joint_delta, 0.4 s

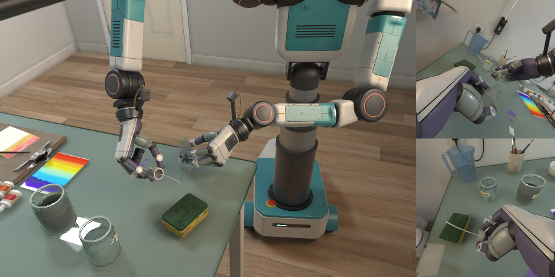R joints -42 136 -14 98 -105 -17 -64, 531 -415 77, 14 63 -76, 77 -56 -32, 19, tips 15 26 122, 24 63 123, 6 58 122, -8 28 65, -17 31 57. L joints 36 -5 -71 85 -15 -33 121, 437 -349 59, 0 -94 -34, -100 0 0, 30, tips 15 -21 122, 23 -65 123, 6 -66 123, -8 -28 67, -16 -30 58. Torso joints 330. Camera 1131 -188 637, -79 -12 -60, -11 99 -5

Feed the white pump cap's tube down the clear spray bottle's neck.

R511602421500339415883486t503525491i498486496m500489495r500501498l500500501 L521506475499489493543486t502472491i498513497m499514495r500500497l500499499
